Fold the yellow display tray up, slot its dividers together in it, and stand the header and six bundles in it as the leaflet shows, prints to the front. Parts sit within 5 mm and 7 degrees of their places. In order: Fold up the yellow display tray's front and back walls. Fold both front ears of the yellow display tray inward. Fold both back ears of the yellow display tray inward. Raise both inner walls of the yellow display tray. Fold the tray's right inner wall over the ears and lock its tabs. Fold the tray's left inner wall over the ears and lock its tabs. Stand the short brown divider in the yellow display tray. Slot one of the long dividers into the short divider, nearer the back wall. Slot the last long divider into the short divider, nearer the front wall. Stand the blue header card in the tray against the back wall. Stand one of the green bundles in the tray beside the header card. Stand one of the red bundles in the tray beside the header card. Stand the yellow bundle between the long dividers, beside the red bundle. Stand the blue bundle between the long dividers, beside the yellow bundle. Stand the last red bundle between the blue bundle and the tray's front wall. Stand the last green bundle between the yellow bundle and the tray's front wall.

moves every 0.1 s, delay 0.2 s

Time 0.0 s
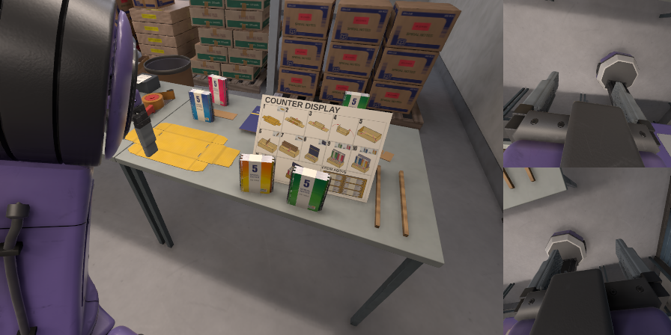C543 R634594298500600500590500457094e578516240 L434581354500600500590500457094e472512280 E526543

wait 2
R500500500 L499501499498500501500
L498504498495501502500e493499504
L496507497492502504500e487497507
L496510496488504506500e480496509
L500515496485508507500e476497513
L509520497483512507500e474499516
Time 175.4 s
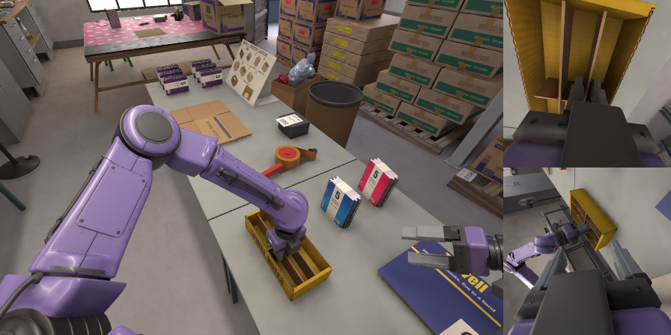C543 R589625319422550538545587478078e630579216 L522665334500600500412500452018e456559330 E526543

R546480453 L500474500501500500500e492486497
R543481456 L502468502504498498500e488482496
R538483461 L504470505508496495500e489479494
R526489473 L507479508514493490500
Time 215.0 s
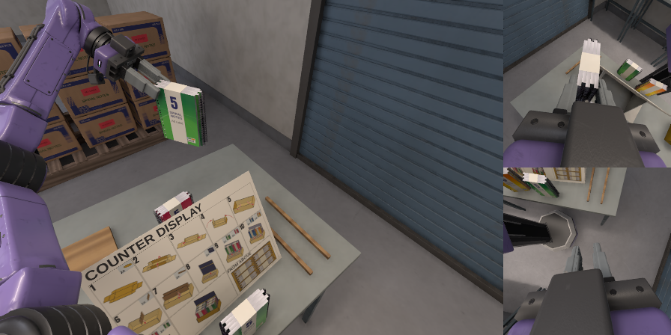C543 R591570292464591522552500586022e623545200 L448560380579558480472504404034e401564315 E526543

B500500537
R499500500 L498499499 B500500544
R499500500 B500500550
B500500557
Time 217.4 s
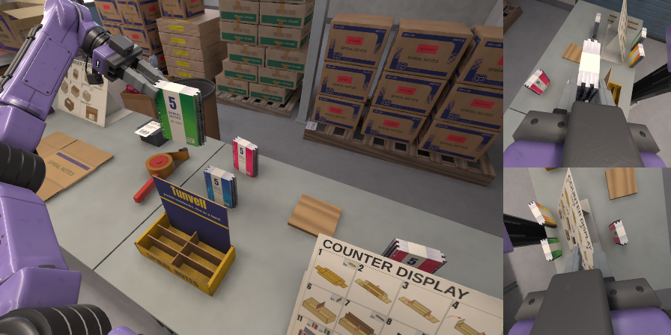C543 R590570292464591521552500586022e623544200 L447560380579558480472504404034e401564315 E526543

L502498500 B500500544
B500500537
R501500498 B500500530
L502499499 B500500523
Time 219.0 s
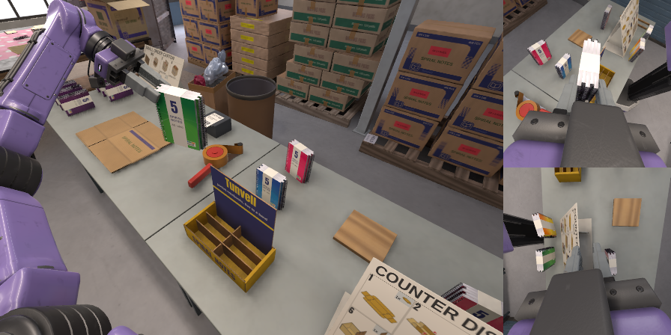C543 R591570291464591522552500586022e622545200 L448563377578558478470505405034e398567313 E526543

L503551455499512497500
L507555462499513497500
L511559471499514497500
L515561485499514497500
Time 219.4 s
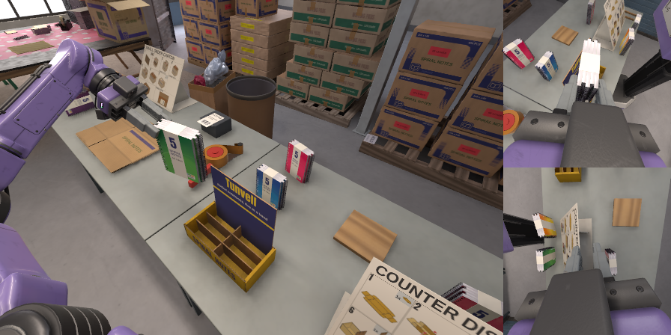C543 R591570292464591522552500586022e623545200 L449579363577556469459505409034e388574302 E526543

L519561499499513496500
L523558512500512496500
L525555520500511496500
L524551523500510497500
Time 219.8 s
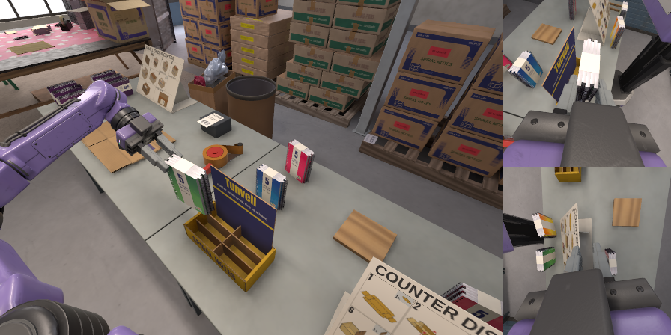C542 R591570292464591522552500586022e623545200 L453598356573553457446506416034e387576301 E526543

L522544521499509497500e535511534
L515530515
L508515507500503499500
hold
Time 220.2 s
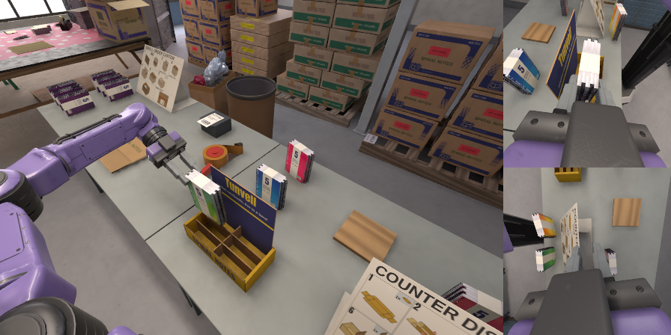C543 R591570291464591522552500586022e623545200 L461616363569550448436508424034e397578313 E526543

hold
hold
hold
hold
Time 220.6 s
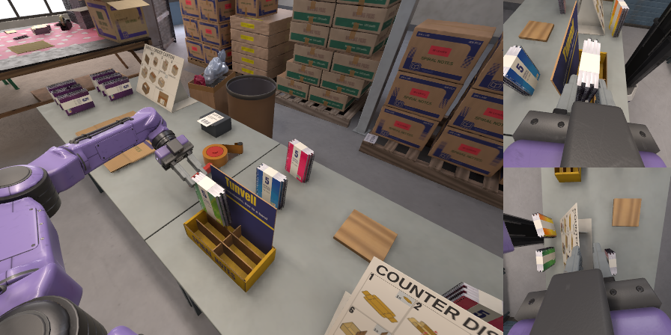C543 R591569292464591522552500586022e622544200 L463619365568550446434509425034e400579316 E526543

hold
L498499501
hold
hold
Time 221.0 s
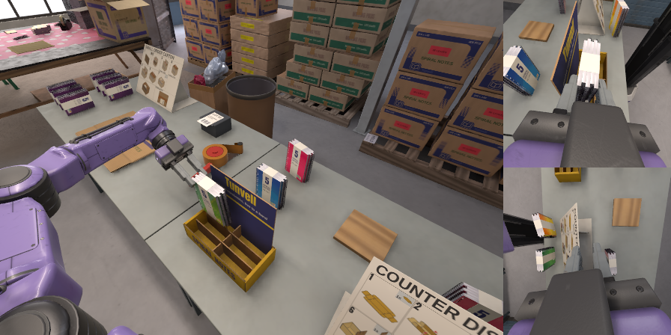C543 R591569292464591522552500586022e622544200 L463619365568550446434509425034e400579316 E526543

hold
hold
L504502499
L508506498
L510509498
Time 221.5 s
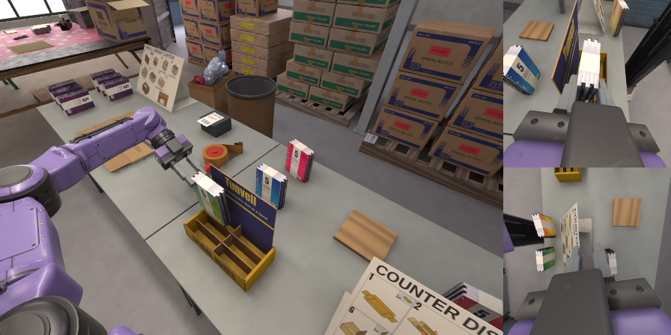C543 R591569292464591522552500586022e622544200 L463619365568550446434509425034e400579316 E526543

L510510498
L507509500
L504509501
L502506504
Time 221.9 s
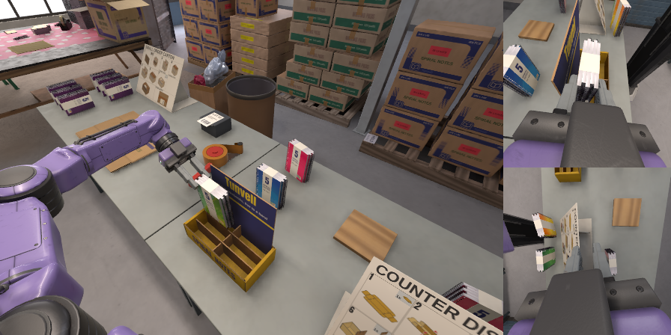C543 R591569292464591522552500586022e622544200 L465622365568550446434509425034e401580317 E526543

L502503506
L502501507
L502500506500499501500
L503500503501499502500
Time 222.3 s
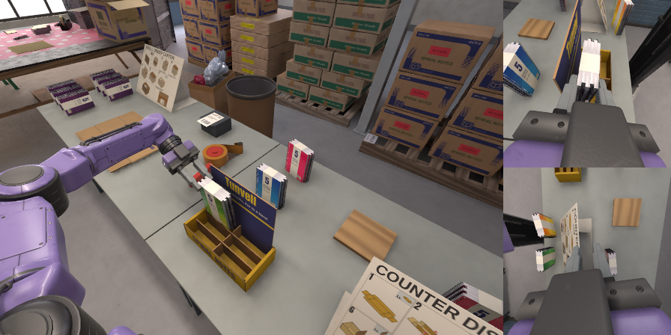C543 R591569292464591522552500586022e622544200 L466625366568550446434509425034e403581318 E526543

L504500499503500503500
L504501497
L503503497502500502500
L501506498
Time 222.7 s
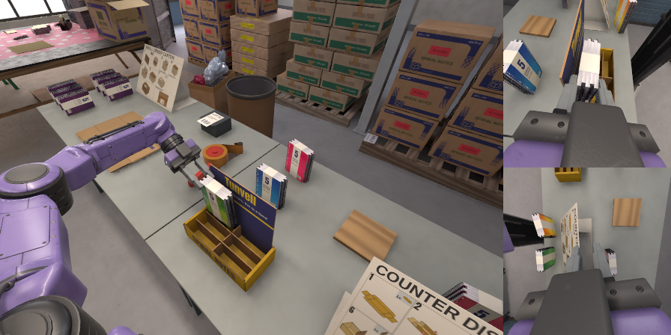C543 R591569292464591522552500586022e622544200 L467625368567552447434508425034e404580319 E526543

L500509500499500500500
L499511501498500498500
L498513502497500497500
L497514502497500497500
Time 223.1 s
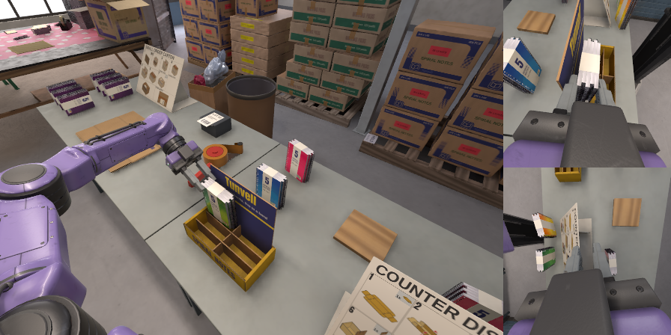C543 R591569292464591522552500586022e622544200 L468627367566554448434508425034e403580318 E526543

L497516502497500497500
L499520501
L499524500
L500523499
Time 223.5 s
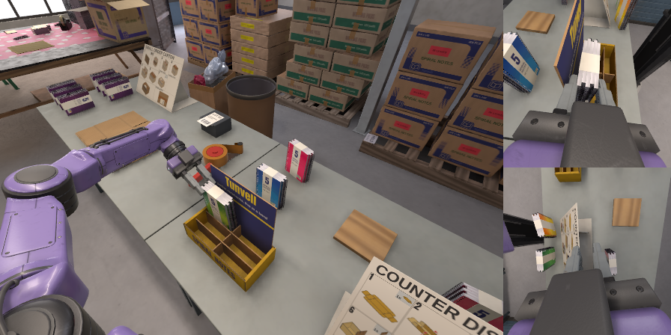C543 R591569292464591522552500586022e622544200 L467632368567551446434508425034e406582320 E526543

L500518499
L500510499
L500504499
hold
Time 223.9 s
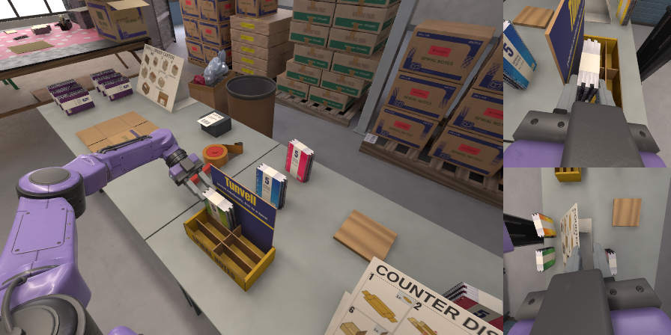C543 R591569292464591522552500586022e622544200 L467639368568550446434508425034e408585321 E526543

hold
hold
L500500500500500500510
L500500500500500500503
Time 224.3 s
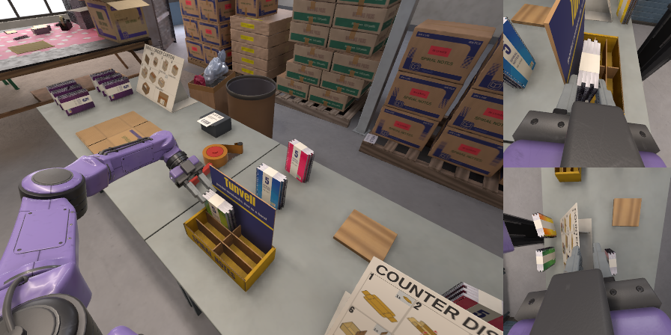C543 R591569292464591522552500586022e622544200 L467641368568550446434508425034e408586321 E526543

hold
hold
hold
hold
